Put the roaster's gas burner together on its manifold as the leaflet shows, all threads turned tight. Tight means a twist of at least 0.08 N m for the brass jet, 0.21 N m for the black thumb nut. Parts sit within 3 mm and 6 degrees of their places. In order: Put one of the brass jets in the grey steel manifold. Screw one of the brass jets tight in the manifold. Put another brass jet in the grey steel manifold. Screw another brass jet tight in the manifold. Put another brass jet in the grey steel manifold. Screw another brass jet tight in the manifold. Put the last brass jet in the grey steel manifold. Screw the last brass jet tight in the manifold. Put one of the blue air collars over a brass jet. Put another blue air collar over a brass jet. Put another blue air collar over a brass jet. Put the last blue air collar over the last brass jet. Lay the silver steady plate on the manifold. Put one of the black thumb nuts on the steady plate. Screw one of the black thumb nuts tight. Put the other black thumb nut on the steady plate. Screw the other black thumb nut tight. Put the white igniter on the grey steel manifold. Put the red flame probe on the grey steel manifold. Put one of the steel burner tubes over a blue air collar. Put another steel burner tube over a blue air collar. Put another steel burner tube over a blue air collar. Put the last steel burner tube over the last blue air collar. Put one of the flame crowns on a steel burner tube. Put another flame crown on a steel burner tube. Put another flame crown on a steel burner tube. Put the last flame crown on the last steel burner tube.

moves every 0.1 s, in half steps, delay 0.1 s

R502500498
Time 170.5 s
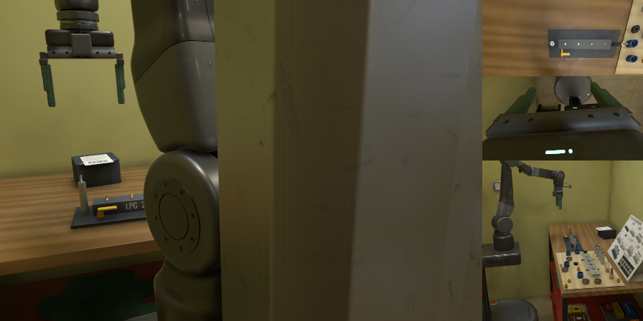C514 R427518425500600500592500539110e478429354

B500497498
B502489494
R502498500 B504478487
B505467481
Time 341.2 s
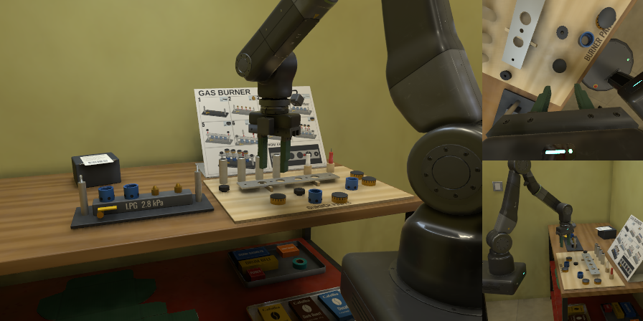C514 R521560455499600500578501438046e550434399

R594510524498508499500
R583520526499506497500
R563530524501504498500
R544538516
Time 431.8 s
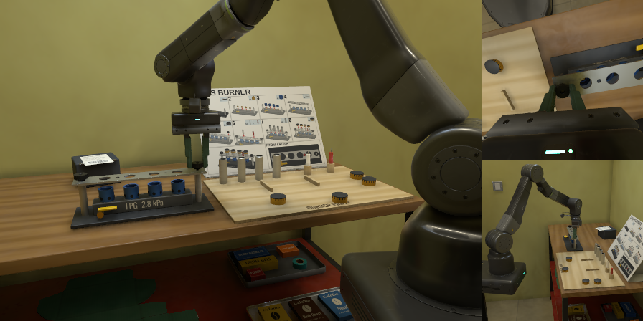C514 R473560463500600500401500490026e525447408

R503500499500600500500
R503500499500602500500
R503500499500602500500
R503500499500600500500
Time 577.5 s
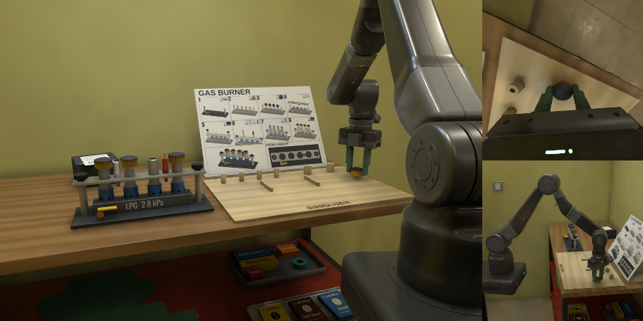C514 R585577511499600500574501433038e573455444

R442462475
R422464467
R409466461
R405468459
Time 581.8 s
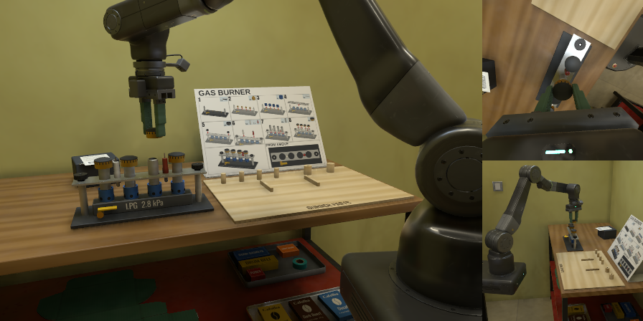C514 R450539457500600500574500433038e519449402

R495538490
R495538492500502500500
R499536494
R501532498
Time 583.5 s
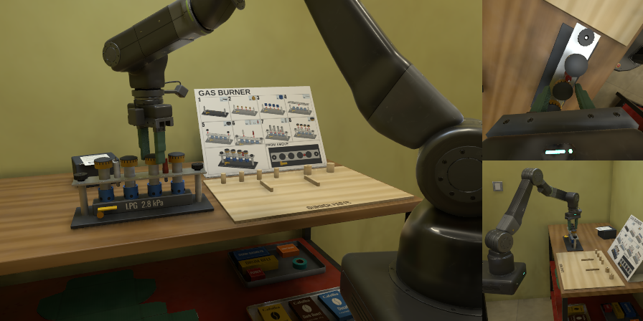C514 R449554455500600500574500432049e514453404

hold
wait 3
R503476499
R503450499
R505428496
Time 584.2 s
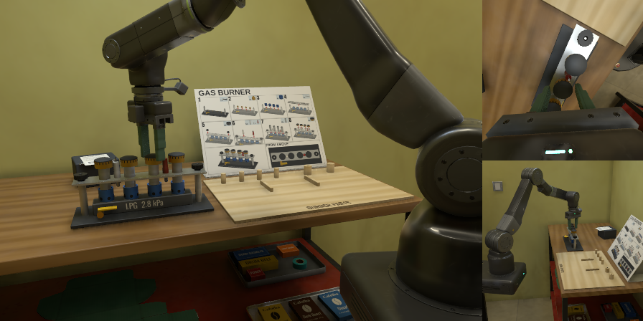C514 R449549455500600500574500432049e516452403

R510418492500500500510
R525422483
R543434473500500500524
R563446460
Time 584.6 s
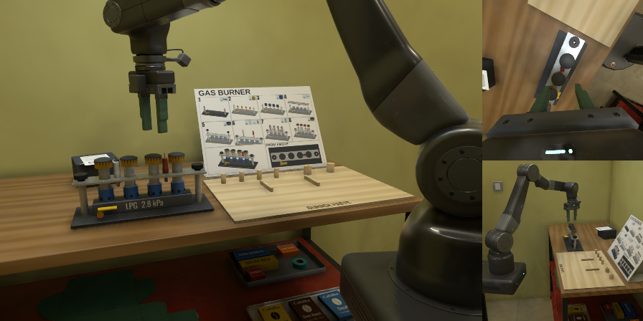C514 R452534453500600500574500432049e521447400

R577454449500500500537
R577458449
R568464456498500499504
R551474468
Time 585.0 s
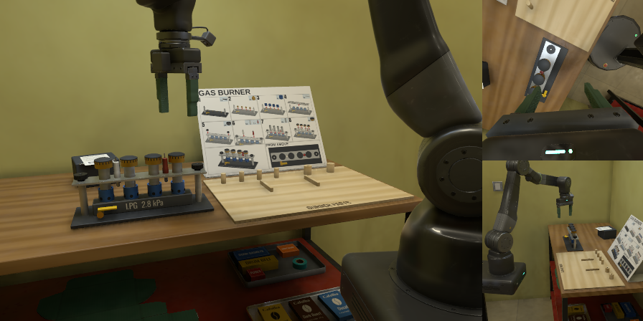C514 R468524443500600501574501432090e537437391

R533484478
R516492489
hold
hold
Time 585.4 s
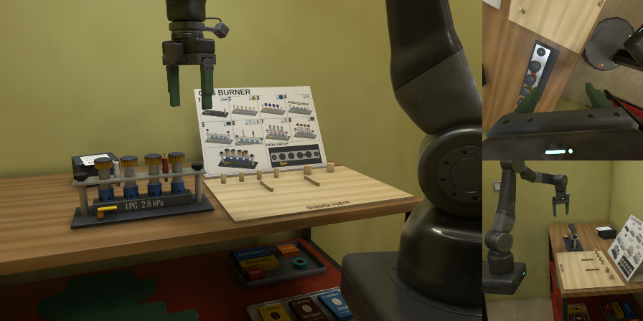C514 R474521439500600500574500432090e545433387

hold
hold
hold
hold
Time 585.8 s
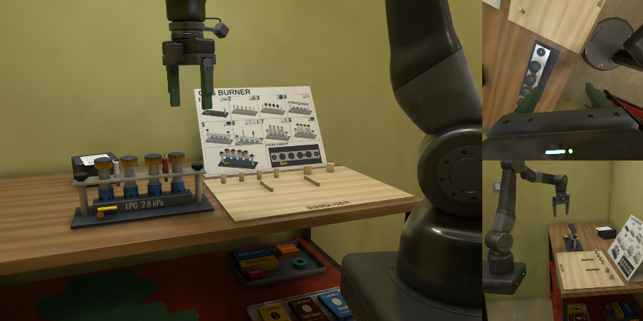C514 R474522439500600500574500432090e545433387

hold
hold
hold
hold
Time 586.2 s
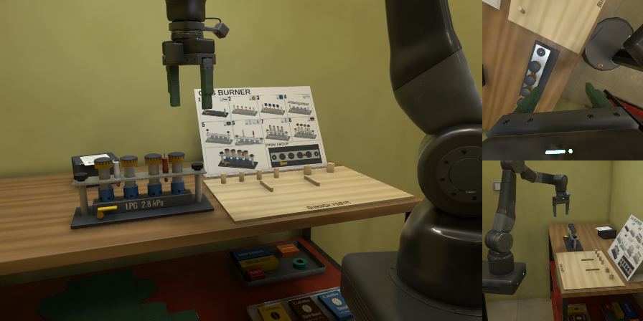C514 R474522439500600500574500432090e545433387

done
